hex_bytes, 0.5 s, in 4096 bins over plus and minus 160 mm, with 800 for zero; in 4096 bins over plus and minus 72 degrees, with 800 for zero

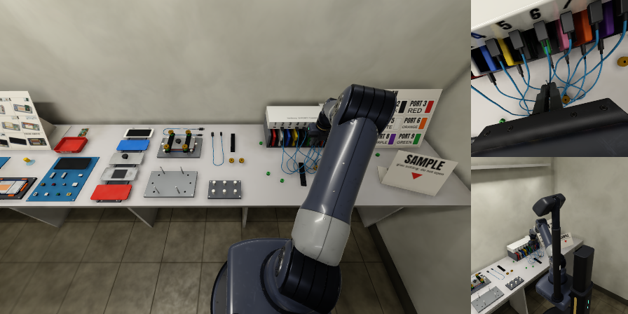R 378 657 597, 1 99 11, 100 -1 0, 6. Base. Head 0 52. Camera 1541, 0 79 61, 100 0 0

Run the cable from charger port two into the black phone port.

8AB78085080E7FF802FFF800800800800800
